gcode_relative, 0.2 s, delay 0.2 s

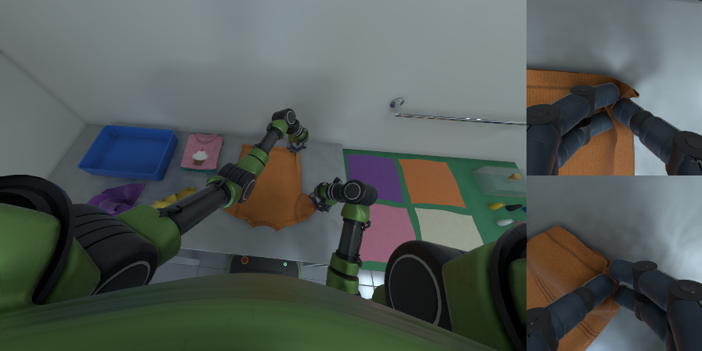R 363 -201 57, 0 0 -100, -51 -86 0, 0, tips 0 -9 145, 12 5 147, -12 5 147. L 661 -112 25, 8 -5 -100, -2 -100 5, 0, tips 0 7 146, 12 -5 147, -12 -7 146. Base. Head 5 62. Camera 98 5 784, 47 4 -88, 9 -100 0

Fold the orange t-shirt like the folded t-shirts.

T1 G91 G1 X-0.4 Y3.3 Z6.0 A0.3 B-0.4 C1.0 S0.4
T2 G91 G1 X-0.1 Y0.3 Z1.7 A0.0 B0.0 C0.0 S0.6
